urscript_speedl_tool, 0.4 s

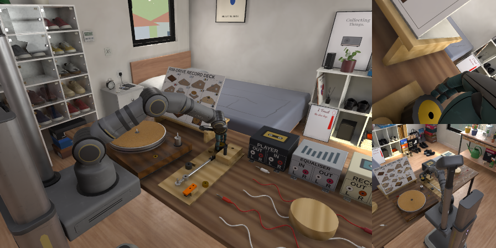R 163 601 977, 0 100 0, 44 0 90, 63, tips 13 2 105, 18 77 106, 3 77 105. Base. Camera 1417, -1 44 90, 100 2 0

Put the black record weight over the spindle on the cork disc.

speedl(in_tool([-0.001, -0.002, 0.001, 0.00, 0.00, 0.00]), a=5)
rq_move(79)
set_thumb([0.000, 0.011, 0.000])
set_index([0.000, -0.010, 0.000])
set_middle([0.000, -0.013, 0.000])
set_base([0.000, 0.000, 0.000])
